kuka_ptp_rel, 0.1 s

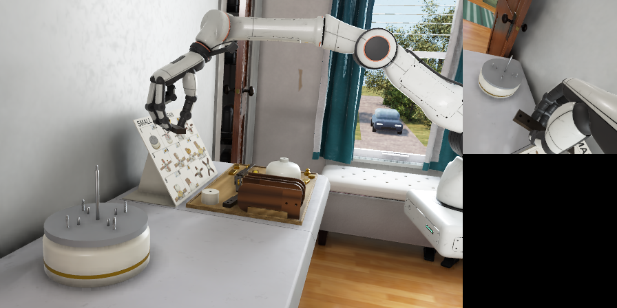R joints 5 47 43 6 73 -66, 855 39 257, 0 2 -100, 83 56 1, 19, tips 21 44 177, 34 85 178, 9 85 177, -15 61 80, -31 60 73. Torso joints 417. Base. Camera 597 1098 432, 9 -97 -23, -99 -10 5

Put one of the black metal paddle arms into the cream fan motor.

GRIP(4.4)
SET_base({forward 15.1, left 25.2, turn_left 0.04})
